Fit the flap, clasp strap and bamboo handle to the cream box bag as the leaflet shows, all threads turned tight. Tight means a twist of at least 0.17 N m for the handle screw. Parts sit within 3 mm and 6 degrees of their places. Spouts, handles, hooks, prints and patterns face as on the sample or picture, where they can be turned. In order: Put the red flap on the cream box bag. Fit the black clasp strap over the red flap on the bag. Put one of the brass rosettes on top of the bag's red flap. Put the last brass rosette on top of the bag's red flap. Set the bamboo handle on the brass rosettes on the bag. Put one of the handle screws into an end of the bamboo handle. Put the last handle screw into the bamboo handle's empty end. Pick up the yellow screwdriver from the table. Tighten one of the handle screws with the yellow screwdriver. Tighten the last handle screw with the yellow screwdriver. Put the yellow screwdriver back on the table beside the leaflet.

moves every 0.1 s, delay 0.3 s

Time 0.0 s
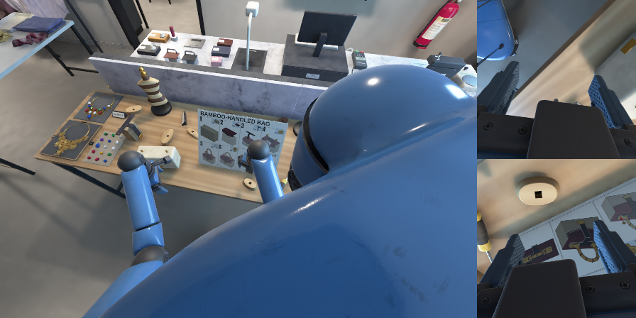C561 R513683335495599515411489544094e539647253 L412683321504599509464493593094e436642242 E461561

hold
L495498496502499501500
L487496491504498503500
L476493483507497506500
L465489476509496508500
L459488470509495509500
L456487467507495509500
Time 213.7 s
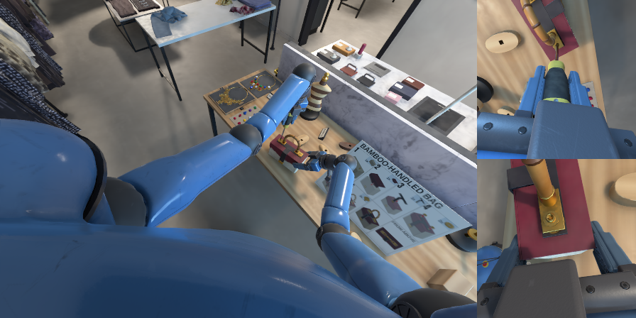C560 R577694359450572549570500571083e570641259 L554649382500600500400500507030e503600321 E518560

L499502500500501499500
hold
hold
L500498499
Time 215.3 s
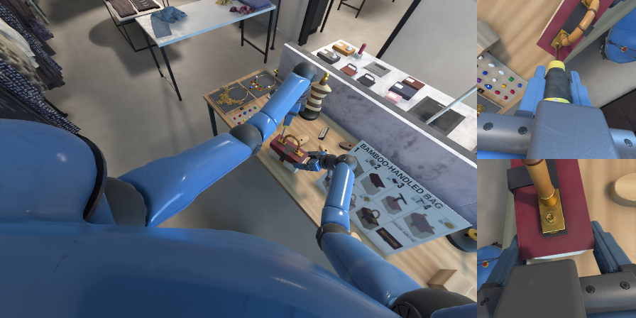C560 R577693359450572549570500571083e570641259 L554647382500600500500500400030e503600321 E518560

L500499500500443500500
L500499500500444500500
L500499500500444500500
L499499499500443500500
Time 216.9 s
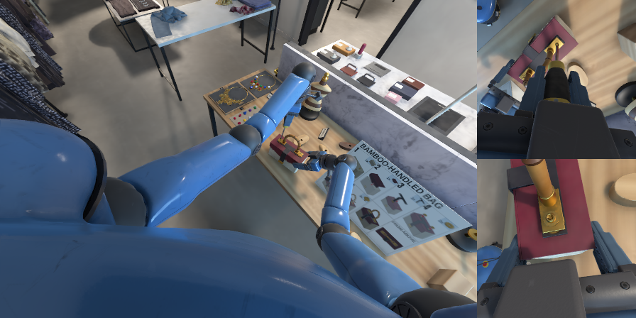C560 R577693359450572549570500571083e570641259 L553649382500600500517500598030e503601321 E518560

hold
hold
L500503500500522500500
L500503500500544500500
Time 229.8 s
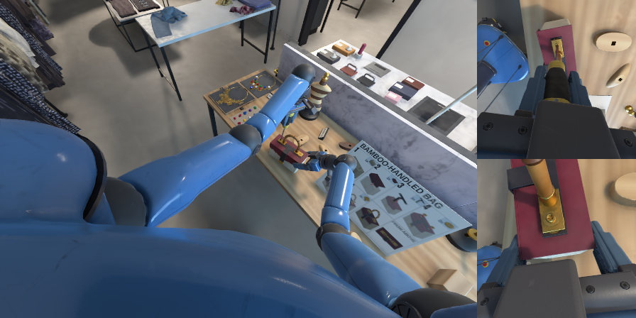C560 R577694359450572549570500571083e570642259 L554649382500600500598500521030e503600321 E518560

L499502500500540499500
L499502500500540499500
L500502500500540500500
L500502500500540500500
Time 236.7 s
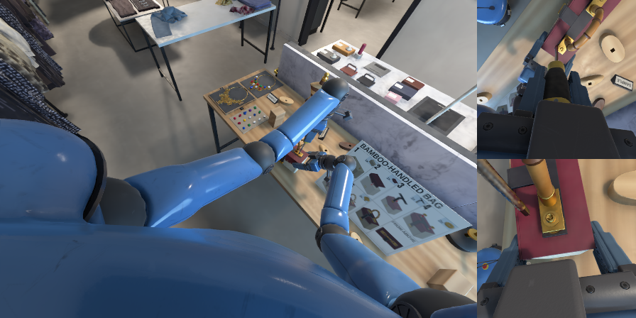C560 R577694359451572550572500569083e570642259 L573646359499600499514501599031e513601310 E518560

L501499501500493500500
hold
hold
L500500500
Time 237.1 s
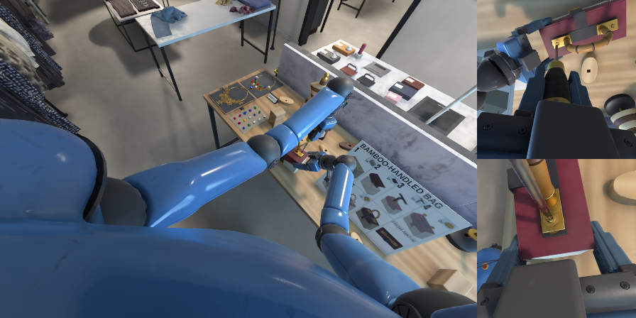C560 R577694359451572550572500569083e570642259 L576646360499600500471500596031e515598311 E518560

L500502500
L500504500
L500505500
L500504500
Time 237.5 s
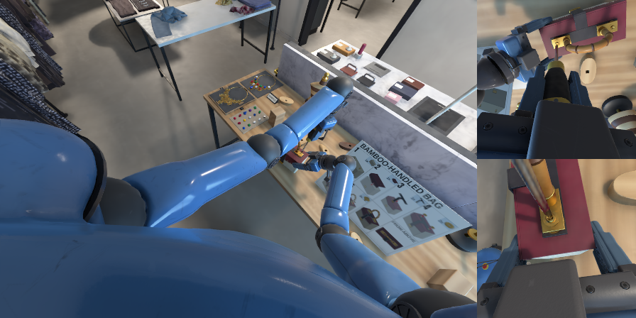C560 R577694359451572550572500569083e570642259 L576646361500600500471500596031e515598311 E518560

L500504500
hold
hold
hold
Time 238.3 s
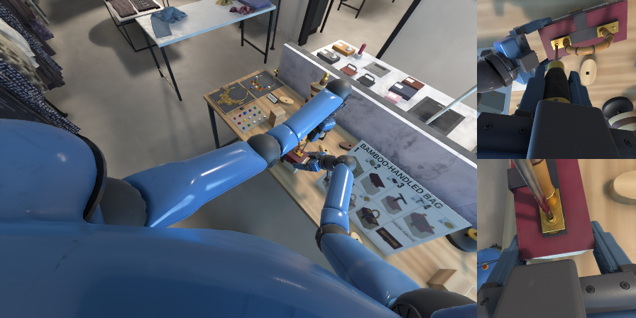C560 R577694359451572550572500569083e570642259 L576648361499600500484500599031e515599311 E518560

L500503501499555500500
L500503501499555500500
L500503499500555500500
L500502499500555500500
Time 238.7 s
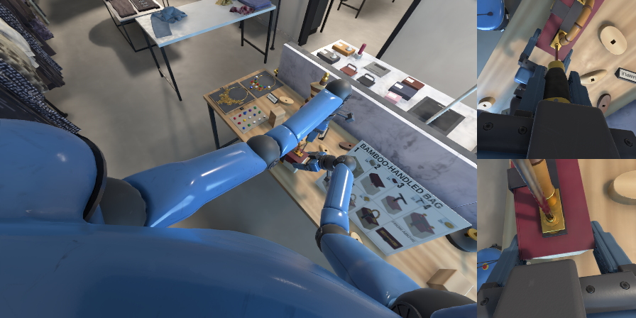C560 R577694359451572550572500569083e570642259 L576648361500600500561500580031e515598311 E518560

L500502501499555500500
L499502501499555500500
L499502500500555500500
L500502500500555500500
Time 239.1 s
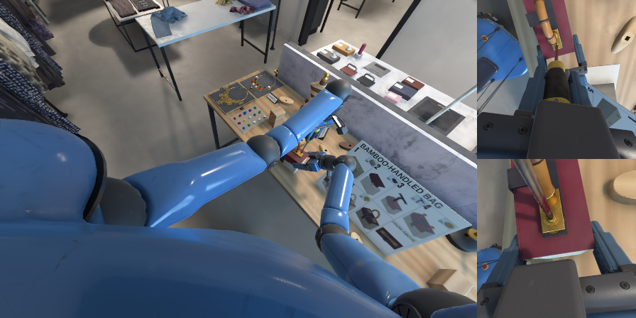C560 R577694359451572550572500569083e570642259 L576648361500600500600500509031e515598311 E518560

L499502500500555500500
L500502500500555500500
L500502501500555500500
L500502501500555500500
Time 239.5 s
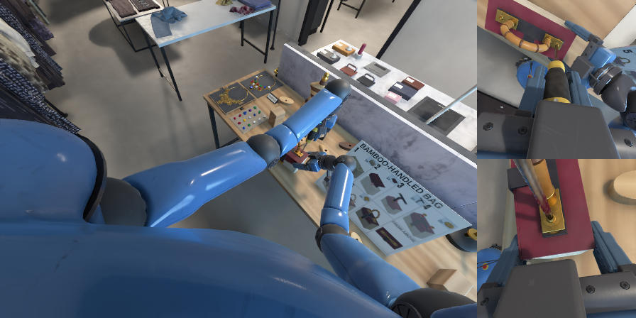C560 R577694359451572550572500569083e570642259 L576648361500600500567500426031e514599311 E518560

L500502499501555500500
L500502499501555500500
L500502501500555500500
L500502501500555500500
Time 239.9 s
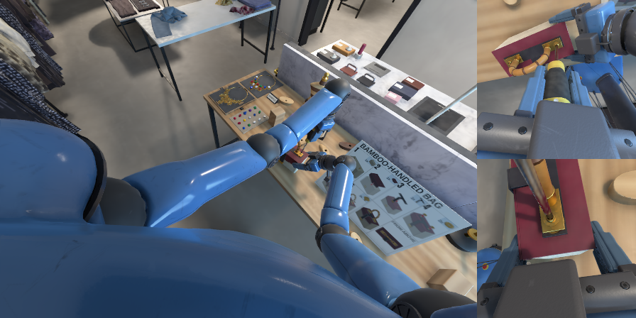C560 R577694359451572550572500569083e570642259 L576648361500600500501500400031e514598311 E518560

L500501499501555500500
L500502499501555500500
L500502500500555500500
L499502500500555499500
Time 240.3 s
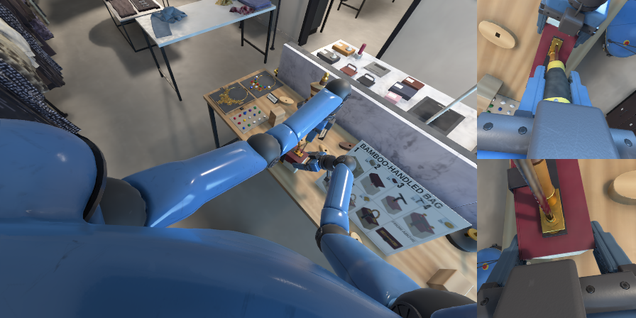C560 R577694359451572550572500569083e570642259 L576648361500600500427500432031e515598311 E518560

L499501500500555499500
L500501500500551500500
L500502500500532500500
hold
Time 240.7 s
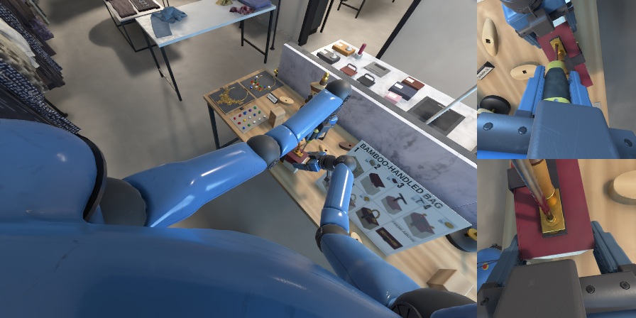C560 R577694359451572550572500569083e570642259 L576648360500600500400500508031e514599311 E518560

hold
hold
L500498500
L500494500500496500500
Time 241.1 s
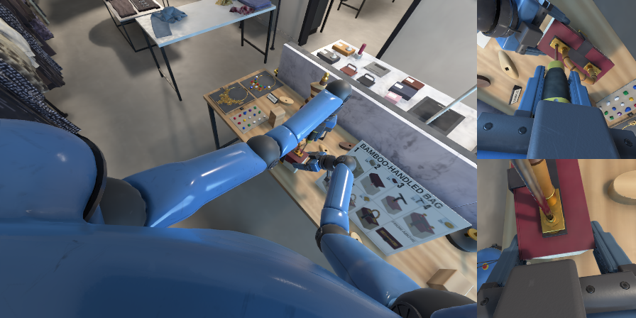C560 R577694359451572550572500569083e570642259 L576648360499600500407499536031e514599311 E518560

L500494500500477500500
L500497500500455500500
L500499500500445500500
L501499501500444500500
L501500501500444500500
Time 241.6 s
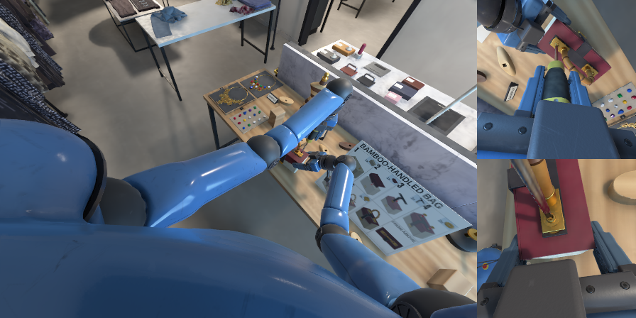C560 R577694359451572550572500570083e570642259 L576647360500600500401499512031e514599311 E518560

L500499501500444500500
L499499501500443500500
L500499500501443500500
L500500501500444500500
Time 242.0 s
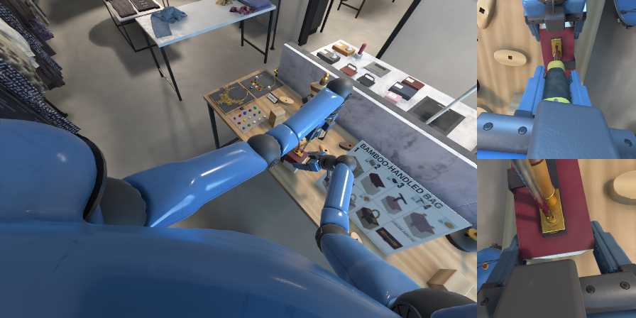C560 R577694359451572550572500570083e570642259 L576647360500600500425499433031e515598311 E518560

L500499501500444500500
L499499501500444500500
L499499500500444500500
L499500500500443500500
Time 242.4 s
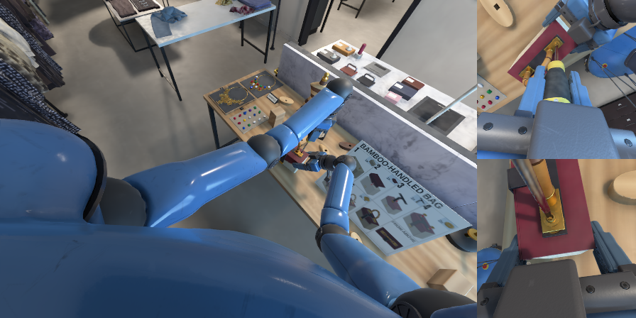C560 R577694359451572550572500570083e570642259 L576647361500600500502500400031e515598311 E518560

L500500500500443500500
L500499500500444500500
L499499501500444500500
L499499501500443500500
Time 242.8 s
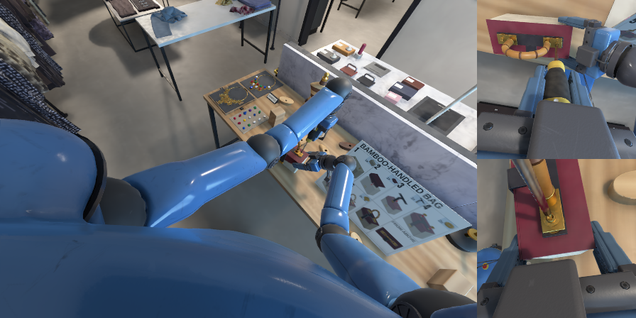C560 R577694359451572550572500570083e570642259 L576647361500600500577500436031e514598311 E518560

L499500500500443500500
L499499500500444500500
L499499500500444500500
L500499500500443500500
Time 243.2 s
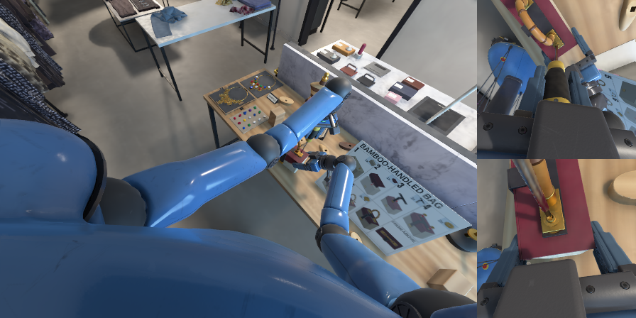C560 R577694359451572550572500570083e570642259 L576647361500600500599500516031e514598311 E518560

L500501499500447500500
L500504499500467500500
L499507500
L499505500
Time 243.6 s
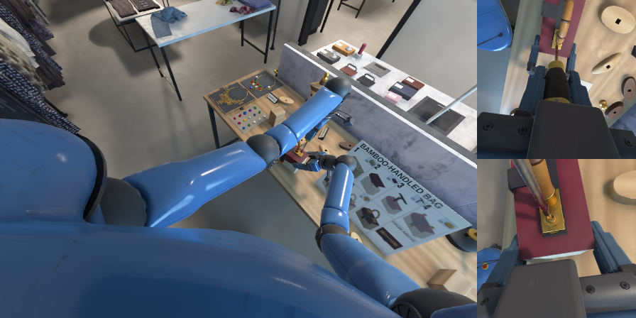C560 R577694359451572550572500570083e570642259 L576647361500600500545500589031e514599311 E518560

L499503500
hold
hold
L501502500500522501500
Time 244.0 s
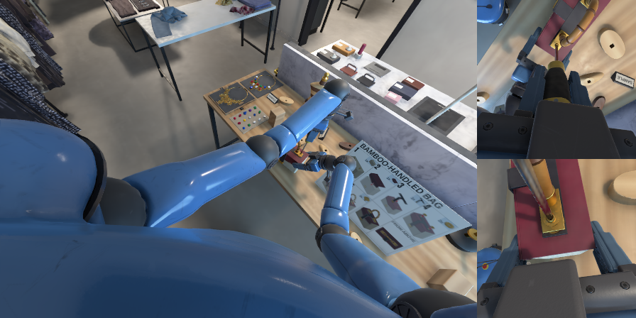C560 R577694359451572550572500570083e570642259 L576648361500600500536500593031e514599311 E518560

L501502500500544501500
L500502500500551500500
L498502500500552499500
L500502500500553500500
L500503500500553500500
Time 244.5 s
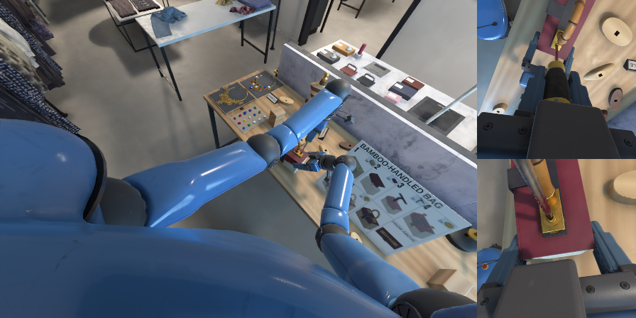C560 R577694359451572550572500570083e570642259 L576648361499600500570500571031e514598311 E518560

L500502500500553500500
L500502500500552500500
L500502500500553500500
L500502500500553500500
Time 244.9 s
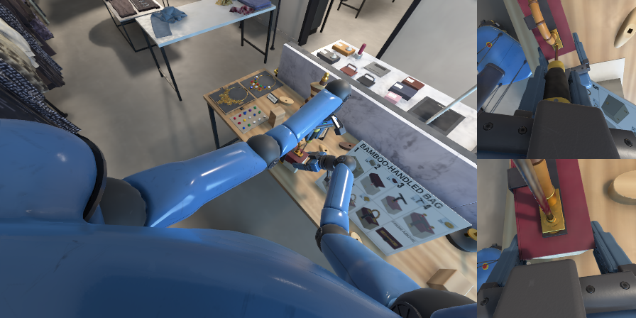C560 R577694359451572550572500570083e570642259 L576648361500600500600500501031e514599311 E518560

L500502500500553500500
L500502500500553500500
L500502499500552500500
L500502499500552500500
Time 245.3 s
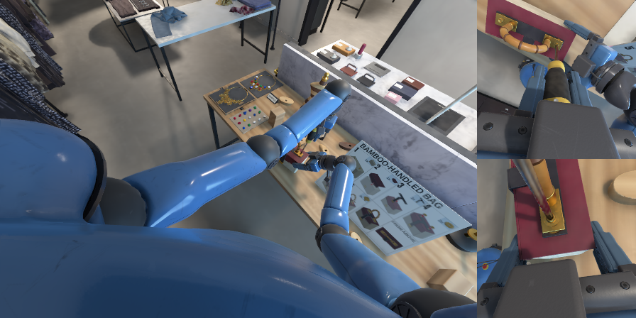C560 R577694359451572550572500570083e570642259 L576648361500600500564500423031e514599311 E518560

L499502499500553500500
L500502501499553500500
L499502501499553500500
L499502499500553500500
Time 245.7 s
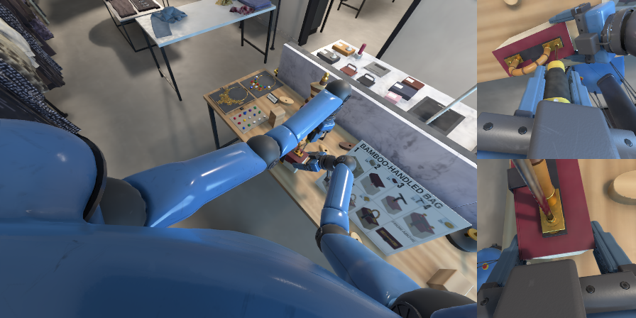C560 R577694359451572550572500570083e570642259 L576649361500600500501500400031e514599311 E518560

L500502499500552500500
L499502499500552500500
L499502499500553500500
L499502499500553500500
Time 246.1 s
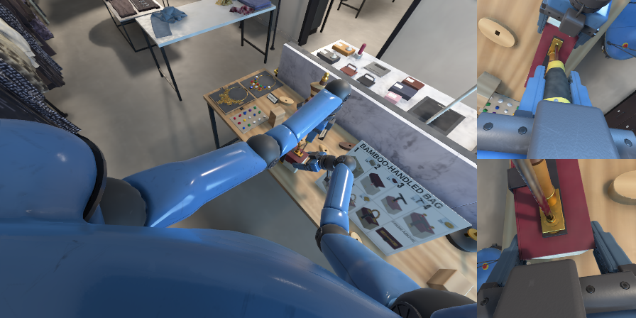C560 R577694359451572550572500570083e570642259 L576649360500600500430500428031e515599311 E518560

L499502499500552500500
L499502501499549500500
L499502501499531500500
L500502500500511500500
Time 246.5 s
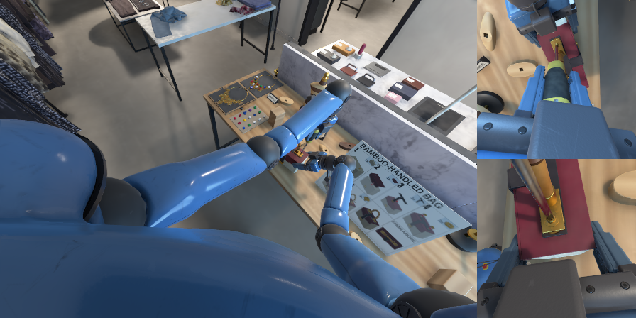C560 R577694359451572550572500570083e570642259 L576649360500600501400500499031e514600310 E518560

L500502499
L500502500500501500500
hold
hold
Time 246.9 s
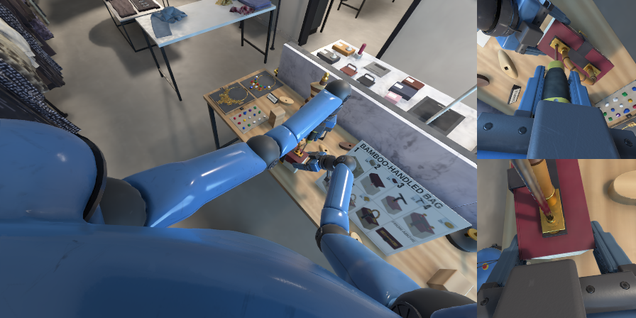C560 R577694359451572550572500570083e570642259 L576649360499600500406499535031e514599310 E518560

L499498500
L498495500500496499500
L500495500500476500500
L500497500500455500500
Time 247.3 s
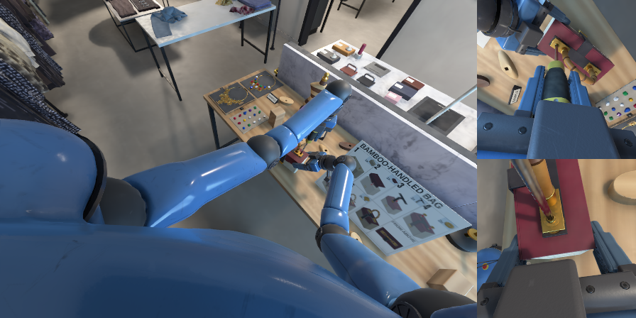C560 R577694359451572550572500570083e570642259 L576648360500600500406499535031e514599310 E518560

L501498501500446500500
L500500501500444500500
L501499501500444500500
L500499500500444500500
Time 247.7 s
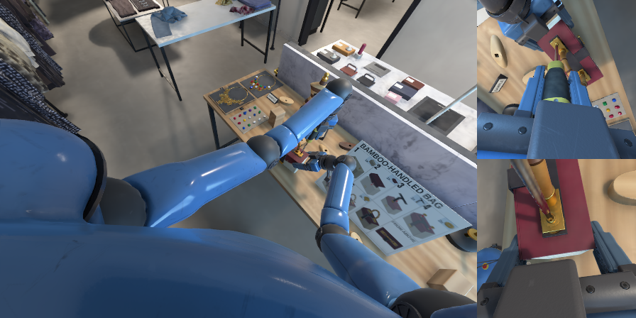C560 R577694359451572550572500570083e570642259 L576647360500600500400500490031e514599311 E518560

L500499500500444500500
L500499501500443500500
L500499501500443500500
L500499501500444500500
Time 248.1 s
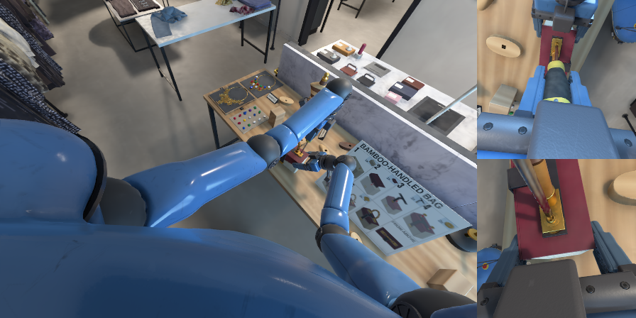C560 R577694359451572550572500570083e570642259 L576647361500600500442500419031e514599311 E518560

L500500500500444500500
L499499500500443500500
L499499500500443500500
L499499501500444500500
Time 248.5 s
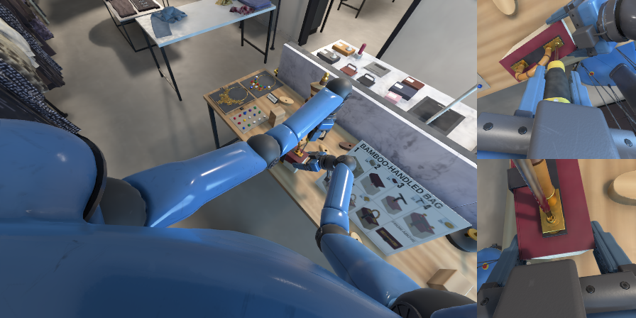C560 R577694359451572550572500570083e570642259 L576647361500600500534500406031e515598311 E518560

L500500501500444500500
L500500500500443500500
L499499500500443500500
L499499500500444500500
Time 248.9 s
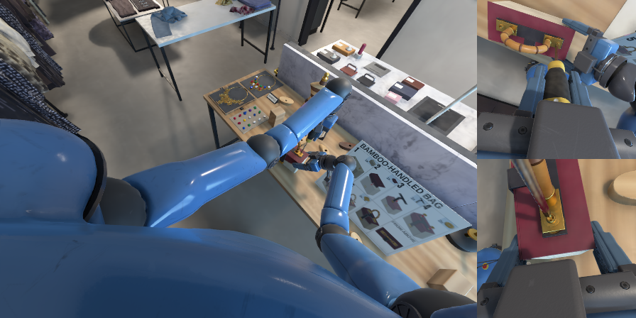C560 R577694359451572550572500570083e570642259 L576647361500600500589500454031e514598311 E518560

L499499500500444500500
L500500500500443500500
L500500500500443500500
L500500499500447500500
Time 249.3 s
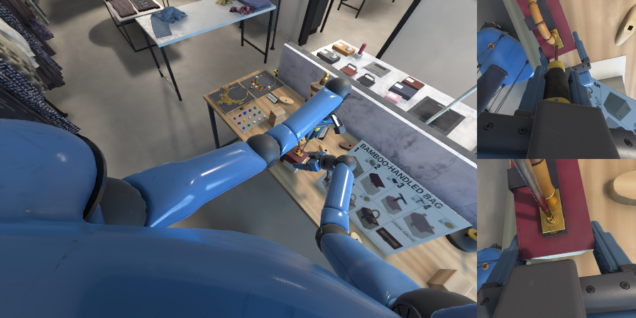C560 R577694359451572550572500570083e570642259 L576647361500600500593500537031e514599311 E518560

L499503500500468500500
L499507500500489500500
hold
L500503500
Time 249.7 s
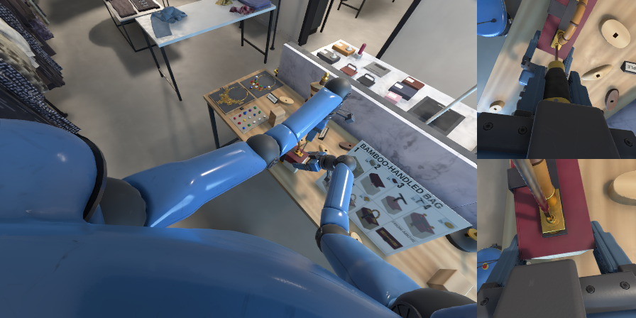C560 R577694359451572550572500570083e570642259 L576647361500600500539500592031e514599311 E518560

hold
hold
L499503499501522500500
L499503499501544500500
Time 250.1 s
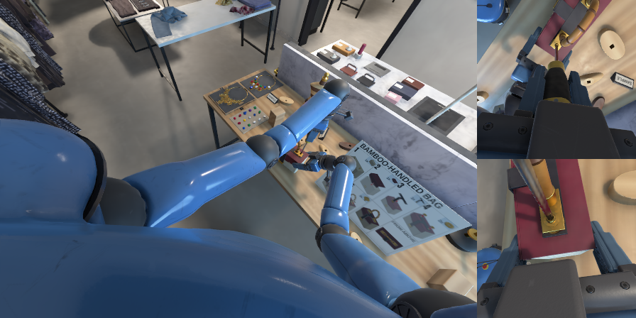C560 R577694359451572550572500570083e570642259 L576649361500600499535501594031e514599311 E518560

L499503501500552500500
L500503500500553501500
L501503500500553501500
L499503500500553500500
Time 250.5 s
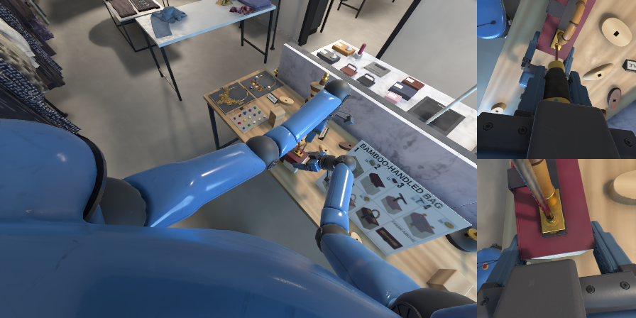C560 R577694359451572550572500570083e570642259 L576649361500600500576500565031e514599311 E518560

L500502501499553500500
L499502500500553500500
L500502500500552500500
L500503500500552500500
